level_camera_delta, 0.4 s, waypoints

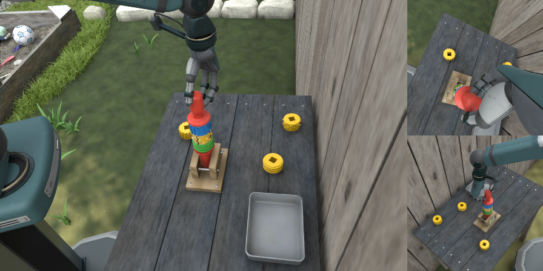R -77 486 583, -33 80 -50, 45 60 66, 38, tips 15 20 124, 21 73 125, 4 74 125. Camera 1533, -9 72 69, 99 12 0

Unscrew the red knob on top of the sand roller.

R496500500500390501485t503532491i499480495m500490498
